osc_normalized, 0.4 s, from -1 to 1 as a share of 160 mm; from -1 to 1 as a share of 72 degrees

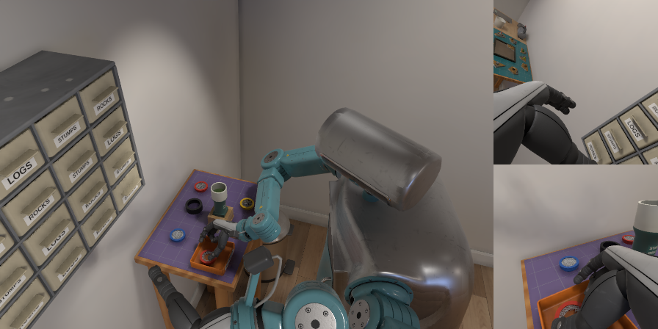R 488 -93 55, 56 39 -73, 57 -82 0, 38, tips 15 10 124, 15 84 125, 7 43 73. L 444 384 556, 89 -43 -15, -40 -89 21, 96, tips 15 12 123, 21 -106 124, 4 -106 125. Base. Camera 272 578 971, 10 -76 -64, -99 -13 0

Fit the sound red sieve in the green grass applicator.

[0.403, -0.284, 0.337, 0.000, 0.000, 0.000, 0.03, 0.000, -0.028, 0.000, 0.000, 0.037, 0.000, 0.000, 0.000, 0.000, 0.000, 0.000, 0.000, 0.000, 0.000, 0.000, -1.00, 0.000, 0.000, 0.000, 0.000, 0.000, 0.000, 0.000, 0.000, 0.000, 0.000, 0.000, 0.000]
